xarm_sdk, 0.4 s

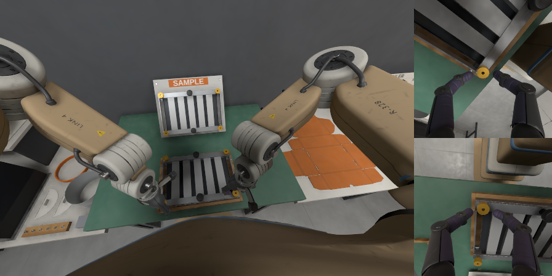R 216 -139 67, -1 0 -100, -3 100 0, 37, tips 0 -27 146, 0 27 147. L 218 137 66, 0 0 -100, -81 -59 0, 37, tips 0 27 146, 0 -26 147. Base. Camera 89 -10 606, 58 -8 -81, -14 -99 0
right.set_servo_cartesian([216.2, -139.5, 66.5, -180.0, -0.3, -178.1])
right.set_gripper_position(250)
right.move_thumb(0.0, -26.9, 145.9)
right.move_index(0.0, 26.7, 146.5)
left.set_servo_cartesian([217.8, 136.5, 65.9, 180.0, 0.1, -53.9])
left.set_gripper_position(249)
left.move_thumb(0.0, 27.1, 145.5)
left.move_index(0.0, -26.4, 146.5)
base.move(0.0, 0.0, 0.0)

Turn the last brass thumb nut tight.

right.set_servo_cartesian([248.7, -139.4, 83.5, -180.1, -0.4, -139.5])
right.set_gripper_position(251)
right.move_thumb(0.0, -27.7, 145.1)
right.move_index(0.0, 26.9, 146.4)
left.set_servo_cartesian([239.5, 129.1, 81.4, 180.0, 0.0, -15.3])
left.move_thumb(0.0, 26.9, 145.5)
left.move_index(0.0, -27.0, 146.5)
base.move(0.0, 0.1, 0.0)
